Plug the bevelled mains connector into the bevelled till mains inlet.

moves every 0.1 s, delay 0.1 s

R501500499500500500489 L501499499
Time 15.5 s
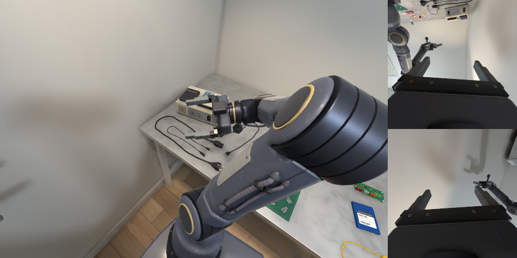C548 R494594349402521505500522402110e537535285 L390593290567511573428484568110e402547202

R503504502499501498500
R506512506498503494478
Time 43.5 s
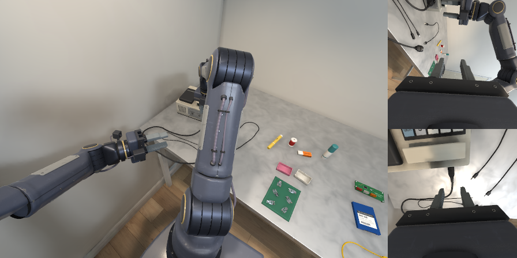C549 R516648411500600500589500455040e520551342 L476622351589517543514401509040e413569261

hold
L500499498
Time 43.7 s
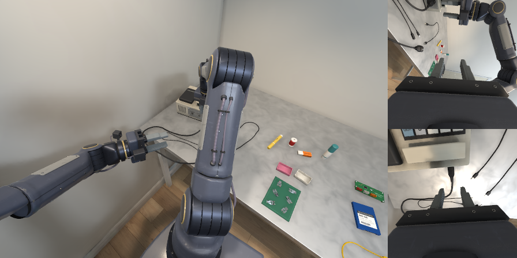C549 R515648411500600500589500455040e520551342 L476622351589517543514401509040e413569261

hold
hold
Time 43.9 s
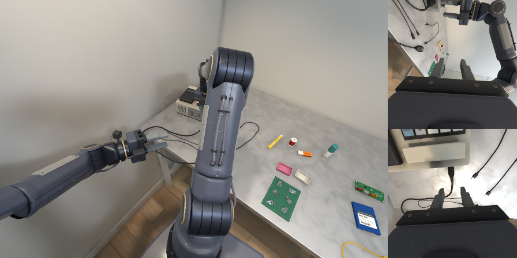C549 R515648411500600500589500455040e520551342 L476622351589517543514401509040e412569261

hold
hold
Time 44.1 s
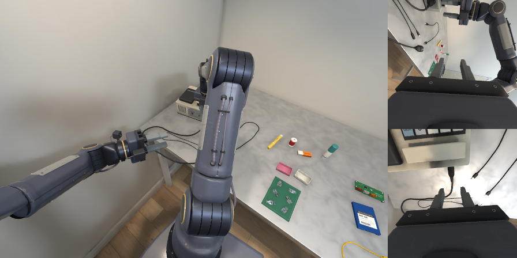C549 R515648411500600500589500455040e520551342 L476622351589517543514401509040e412569261

hold
hold
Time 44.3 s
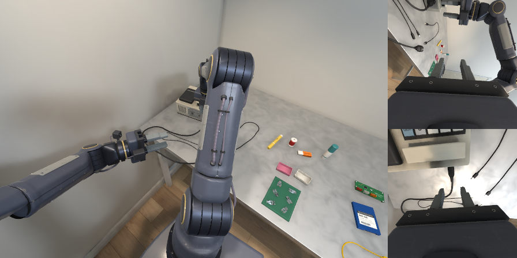C549 R515648411500600500589500455040e520551342 L476622351589517543514401509040e412569261

done
